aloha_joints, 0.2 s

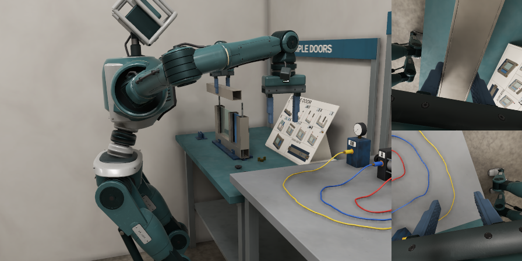R joints 125 64 -114 89 -75 98 -67, 460 -400 332, 0 0 -100, -100 0 0, 59. L joints 117 77 -101 103 -80 104 -52, 400 413 317, 0 0 -100, 98 19 0, 44. Torso joints 397. Base. Camera 152 -1419 546, 6 97 -22, 100 -7 -4
[2.043, 1.340, -1.756, 1.797, -1.399, 1.813, -0.909, 0.40, 2.180, 1.115, -1.990, 1.557, -1.315, 1.713, -1.162, 0.53, 0.397, 0.000, 0.000, 0.000]

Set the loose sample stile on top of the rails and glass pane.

[2.042, 1.345, -1.750, 1.774, -1.406, 1.822, -0.954, 0.31, 2.181, 1.117, -1.990, 1.559, -1.316, 1.713, -1.162, 0.54, 0.398, 0.000, 0.000, 0.000]
